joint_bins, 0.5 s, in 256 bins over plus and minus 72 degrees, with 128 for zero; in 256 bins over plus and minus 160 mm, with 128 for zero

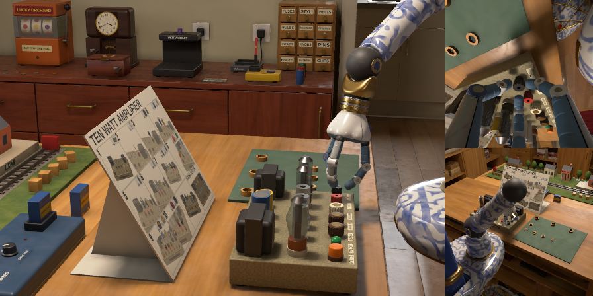R joints -93 -44 -85 145 -53 41 -78, 352 20 92, 15 22 -96, -60 80 9, 27, tips 0 -22 147, 19 11 147, -19 11 146. Torso joints 510. Base. Camera 341 1435 594, 17 -94 -30, -98 -18 0

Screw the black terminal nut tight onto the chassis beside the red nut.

122 113 128 129 111 139 73 41 128 131 128 125 126 128 130 127 128 128 128 128 128
